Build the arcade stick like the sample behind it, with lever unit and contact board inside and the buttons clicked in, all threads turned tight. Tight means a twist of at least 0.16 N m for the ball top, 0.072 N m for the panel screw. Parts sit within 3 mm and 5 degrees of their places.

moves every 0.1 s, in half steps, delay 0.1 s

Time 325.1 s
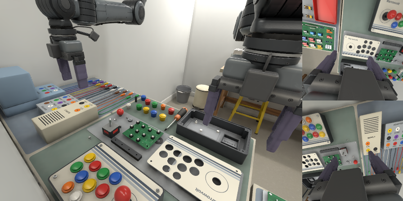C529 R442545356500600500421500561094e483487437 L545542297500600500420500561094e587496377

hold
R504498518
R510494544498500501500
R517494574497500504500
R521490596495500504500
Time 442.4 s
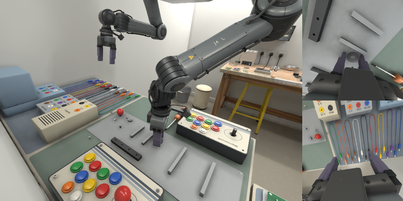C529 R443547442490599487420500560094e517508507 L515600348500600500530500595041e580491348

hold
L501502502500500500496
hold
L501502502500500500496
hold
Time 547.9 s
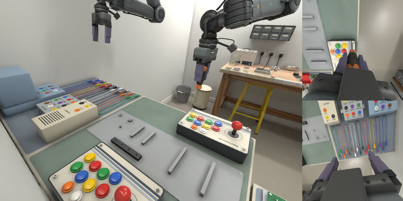C529 R439521447490599487420500560094e512483512 L560549389500600500567500574033e630476414

L499500498500388500500e444514610
L497500499500388500500e440500630
L500500500500386500500
L504498498500386500500
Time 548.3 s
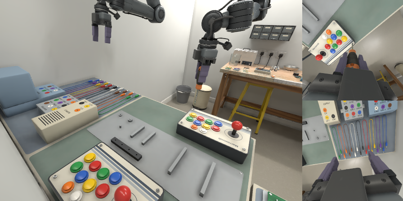C529 R439521447490599487420500560094e512483512 L559550389499600501488499599033e619479438

L503496492499386498500
L499498498500386500500
L498500501498388501500
L503498496498388501500
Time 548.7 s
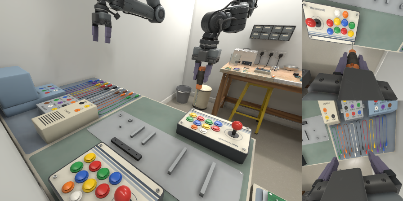C529 R439521447490599487420500560094e512483512 L560550389499600501416499553033e616475450

L503498496500386500500
L498500501500386500500
L500500500500388500500
L504500498500388500500
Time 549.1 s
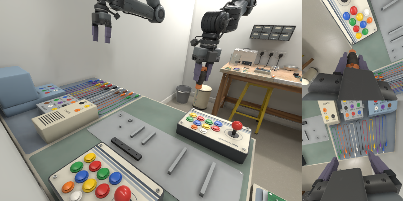C529 R439521447490599487420500560094e512483512 L560550389499600500405499470033e618472454

L501500502500386500500
L503498501499386498500
L502498499499388498500
L500500500500386500500
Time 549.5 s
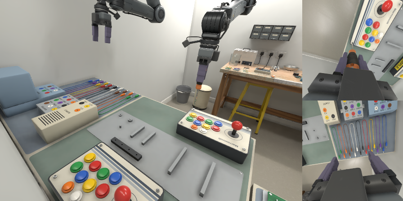C529 R439521447490599487420500560094e512483512 L560550389500600499461499408033e618471455

L501500502500386500500
R500500500 L501500502500394500500
L502500499499436498500
L500500500499478498500
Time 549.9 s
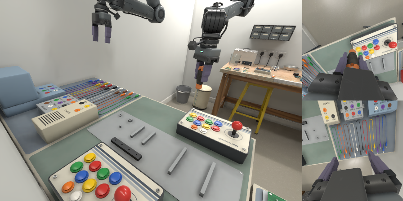C529 R439521447490599487420500560094e512483512 L560549389500600499543499410033e615472455

hold
hold
L498506501501502502500
L501512497500512500500e485496520
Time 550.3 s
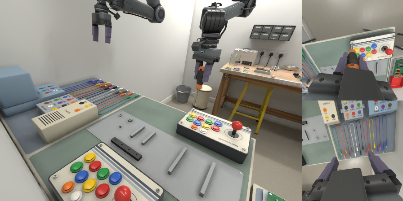C529 R439521447490599487420500560094e512483512 L560550389501600499552499415033e616473453

L500510500500550500500e508492503
L501504497500590500500
L500504500497608499500
L500504500497616499500
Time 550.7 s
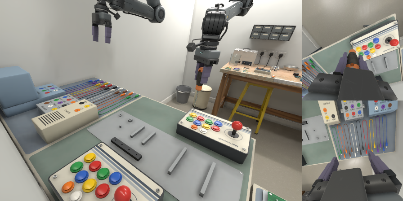C529 R439521447490599487420500560094e512483512 L560551389500600499519500402033e616471456

L501504497497614499500
L501504497498616501500
L499504498498616501500
L497504499497616499500
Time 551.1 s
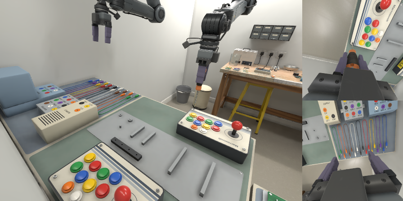C529 R439521447490599487420500560094e512483512 L560551389499600500437499422033e617471456

L499504498498616501500
L499504498498616501500e511512471
L497504499498614501500
L497504499500616500500
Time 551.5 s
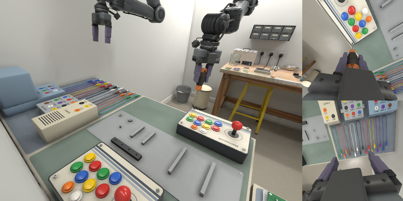C529 R439521447490599487420500560094e512483512 L560551389499600500400499498033e619472452

L497504499498616501500
L498504501498616501500e526512442
L498504501498616501500e529510431
L498504501498616501500e535506419
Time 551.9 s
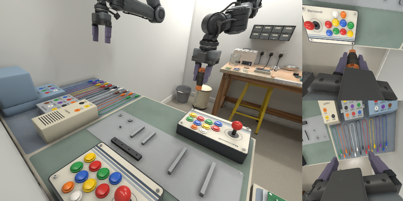C529 R439521447490599487420500560094e512483512 L560551389499600501434499575033e619476445

L498504501501616502500e545504404
L500504500501616502500
L499504503498616501500
L499504503498616501500e554480384
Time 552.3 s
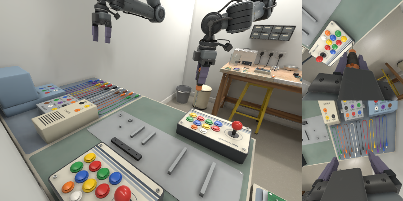C529 R439521447490599486420500560094e512482512 L560551389501600502514498599033e625478427

L501504502501616502500
L501502502500608500500
L501496502500568500500
L500492500500516500500e496496478
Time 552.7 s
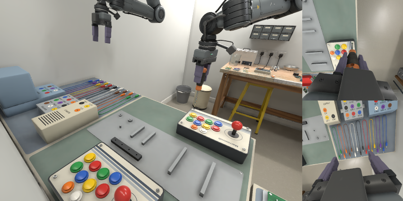C529 R439521447490599487420500560094e512483512 L560551389501600501584499554033e633473404

L498492501500456500500
L500496500500410500500
L500500500500390500500
L499500498500386500500
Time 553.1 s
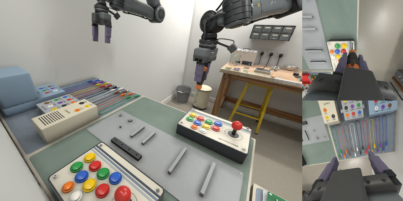C529 R439521447490599487420500560094e512483512 L560550389500600501568499574033e632474407

L499500498500386500500
L497500499502386499500
L497500499500386500500e441508618
L499500498499386498500
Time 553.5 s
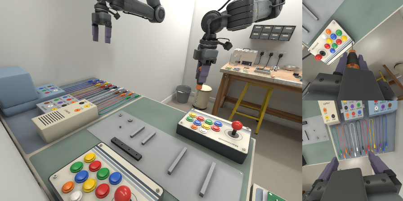C529 R439521447490599487420500560094e512483512 L560550389499600502487498599033e624478427

L504498500499386498500
L502496495498388501500
L501498497500388500500
L500498500500388500500
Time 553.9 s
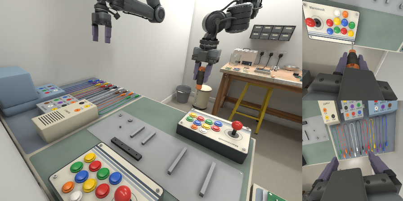C529 R439521447490599487420500560094e512483512 L560550389499600501416499554033e618476445

L499500498498388501500
L503498496498388501500
L502498499500386500500
L499500503500386500500
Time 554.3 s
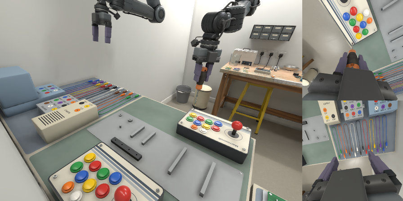C529 R439521447490599487420500560094e512483512 L560550389498600500404498471033e619472452

L502500499499388498500
L504500498499388498500
L501500502500386500500
L501500502500386500500
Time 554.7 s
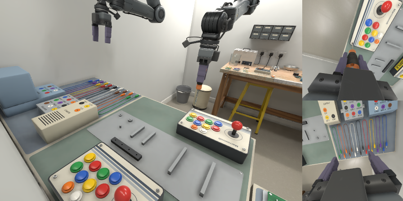C529 R439521447490599487420500560094e512483512 L560550389500600499461499408033e620471454

L500498500500386500500
L500498500499396498500
L500500500499436498500
L502500499500478500500
